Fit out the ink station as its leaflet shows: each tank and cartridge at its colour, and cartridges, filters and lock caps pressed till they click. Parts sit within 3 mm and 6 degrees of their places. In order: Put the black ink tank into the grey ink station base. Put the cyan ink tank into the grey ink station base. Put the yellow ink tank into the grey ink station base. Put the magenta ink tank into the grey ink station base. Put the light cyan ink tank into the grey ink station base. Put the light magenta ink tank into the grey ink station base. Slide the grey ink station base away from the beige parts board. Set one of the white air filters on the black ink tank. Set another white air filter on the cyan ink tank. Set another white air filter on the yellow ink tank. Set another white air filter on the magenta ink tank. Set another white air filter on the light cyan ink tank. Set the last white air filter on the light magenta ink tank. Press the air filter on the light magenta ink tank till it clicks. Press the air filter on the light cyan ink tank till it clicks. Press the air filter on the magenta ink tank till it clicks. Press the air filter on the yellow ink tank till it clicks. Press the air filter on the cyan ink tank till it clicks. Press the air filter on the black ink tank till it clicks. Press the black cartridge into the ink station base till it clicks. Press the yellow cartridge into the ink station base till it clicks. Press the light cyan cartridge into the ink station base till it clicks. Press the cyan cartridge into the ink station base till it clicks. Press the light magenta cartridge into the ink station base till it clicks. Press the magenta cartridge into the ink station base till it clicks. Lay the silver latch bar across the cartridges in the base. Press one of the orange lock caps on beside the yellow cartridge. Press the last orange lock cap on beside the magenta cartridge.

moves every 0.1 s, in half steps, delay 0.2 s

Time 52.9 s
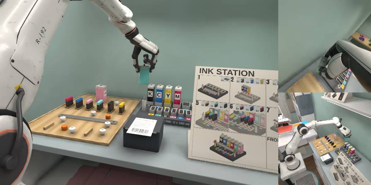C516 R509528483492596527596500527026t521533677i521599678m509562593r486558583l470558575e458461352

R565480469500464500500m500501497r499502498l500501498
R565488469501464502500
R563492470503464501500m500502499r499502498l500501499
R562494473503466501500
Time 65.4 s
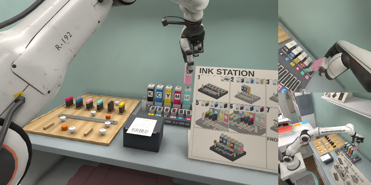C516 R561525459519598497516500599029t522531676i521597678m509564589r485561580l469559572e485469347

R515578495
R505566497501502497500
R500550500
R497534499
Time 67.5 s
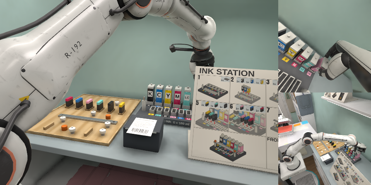C516 R569548458517599496526499597028t520531676i521598678m509564589r485561580l469559572e489473349

R499506498
R499510498t502510498
R497514499
R497516499
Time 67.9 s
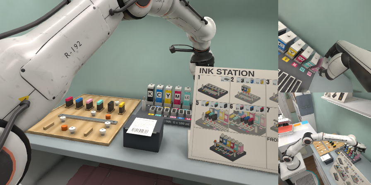C516 R569550458517598496526499597028t520531676i521598678m509564589r485561580l469559572e489473349

R499514498
R499512498
hold
hold
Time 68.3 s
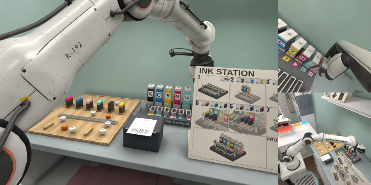C516 R569553458517598496526499597028t521531676i521598678m509564589r485561580l469559572e489474349

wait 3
Rt500505499i501495499
Rt500501500i500499500
R499498498t500499500i500501500
R498494496t500499500i500502500
R499478498t500498500i500502500
R499460498t500497500i500503500
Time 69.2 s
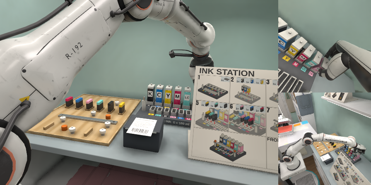C516 R569554458517598496526499597031t521529676i521598678m509564589r485561580l469559572e489474349

R497446499t500493500i500509500m500499506r500499502l501498503
R497444499m500499508r500497509l500498504
R499452498t500498500i500506500m500499508r500499507l501497508
R499462498m499500508r500499504l500499505
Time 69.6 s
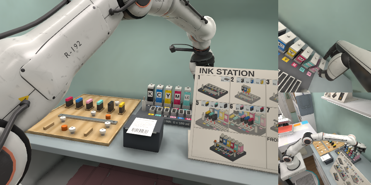C516 R569547458517598496526499597036t521526676i521603678m509564590r485561580l469559573e489472348

R499480498m499499507r500500503l501500503
Rm500499506r500500503l501500502
Rm500500503r500500503l501500502
Rm500500502r500500503l500500502
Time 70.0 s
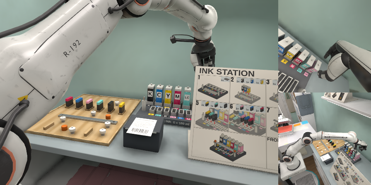C516 R569539458517598496526499597040t521524676i521609678m508562603r486558588l469557580e488472348

R496496497i500501500r500500503l500500502
Rt500496501i501506501m500500506r500499502
Rt500484502i503514502m499503527r500499502
R499498498t501474502i509531501m498532559l501499501
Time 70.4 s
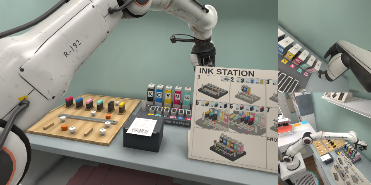C516 R569539458517598496526499597040t521524676i521609678m509562605r486558592l469556583e488472348

Rt501471499i509528499m500576563
R499498498t500476497i509518498m501574542
Ri505510497m502548514
Rm501523500
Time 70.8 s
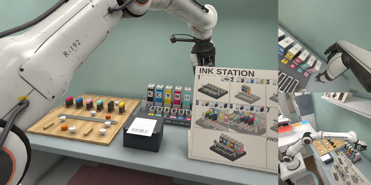C516 R569539458517598496526499597096t522498678i529639680m507593666r486557594l469555584e488472348

hold
hold
R488488499t500503501i500492501m500495500
R476480501t500509501i500486501m500488500
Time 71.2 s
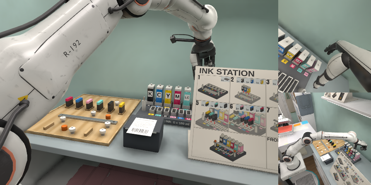C516 R569539458517598496526499597136t521485675i534648677m509649678r486557594l470555584e488472348

R452488507501500502500t500511501i500485501m500487500
R429506509500500504500t500512500i500488500m500488500
R410514512500500504500t500511500i500488500m500487500
R403514511502500504500t500512500i500488500m500488500
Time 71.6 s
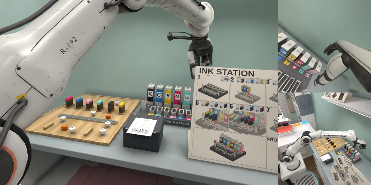C516 R562537460516599497526499597119t521495677i534633678m509637678r486557594l470555584e483467347

R401514512500500504500t500513500i500488500m500488500
R399516513501500506500t500512500i500488500m500488500
R397516514501498506500t500511500i500488500m500488500
R401516512501498506500t500510500i500488500m500488500
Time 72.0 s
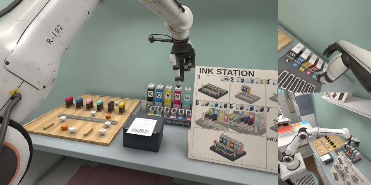C516 R541541463513599497526499597088t521510677i534618678m508621678r486557594l470555584e474461344

R401516512t500510500i500488500m501488500
R401518512500500504500t500510500i500488500m501488500
R399520513501500506500t500510500i500495500m500488500
R392528512500498509500t500510500i502496500m500495500
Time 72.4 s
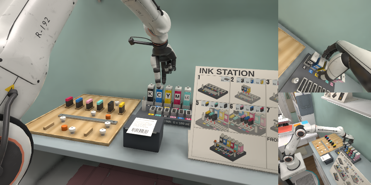C516 R519545466510600498525499597060t521523677i534602678m509605678r486557594l470555584e466457343

R381540514498496510500t500510500m500496500
R375550515495494512500t500501500r500500499
R368560514t501503499i505495500m500496500r500500496l501501497
R365570513490492512500t501506498i505493499m500496500l501501496
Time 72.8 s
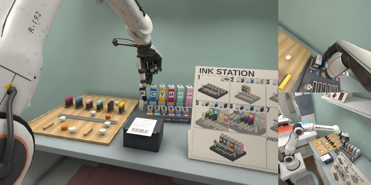C516 R503546469508600503528495596041t521535677i528598677m509596677r486557594l470555584e460454341

R372580509490492512500r500500496
R389578507489492510500r500500496l501501496
R423560503r500501496
R446552500496496506500i500492499m502492498r500501496l501501497
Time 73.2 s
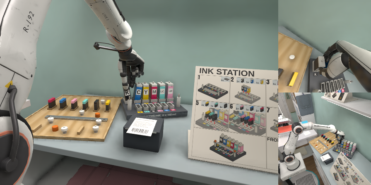C516 R479555473504600502526497596043t517533676i533600678m508594677r486557589l470556580e453456344

R460556496r500501496l500501497
R466558490r500501496l500501497
R487540488494496505500t500502500i500498500m500492499r500501497l500501497
Rt500502500r500501498l500501497
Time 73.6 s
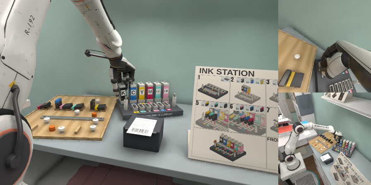C516 R472561475503600502526497597032t522540675i533590677m509595677r486559582l470558576e452457347

R487538487t500503500i500498500m500494499r500501499
Rt499496501i501506501m500502500r500497512l501497508
Rt499495502m500503500r500495514
R499498498500500500500i500506501r500496516
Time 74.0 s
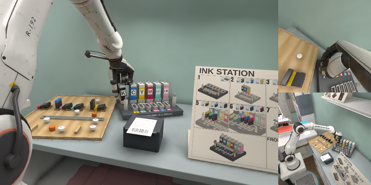C516 R472561475501600501523498597028t522542675i533589677m509594678r486562579l469559572e453457348

Rr500498513
Rr500499512l500500503
Rm500499500r500500511
Rr500501510
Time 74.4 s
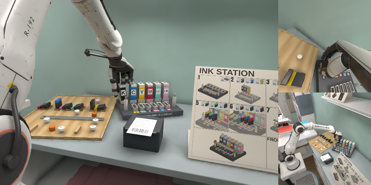C516 R472560476502600501523498597038t521537677i533595678m509597678r486557592l470556581e453457347

R499516498m500498500l501500501
Rr499501506
Ri500501500
R498516496t500497500i500504500m500501499r500500505
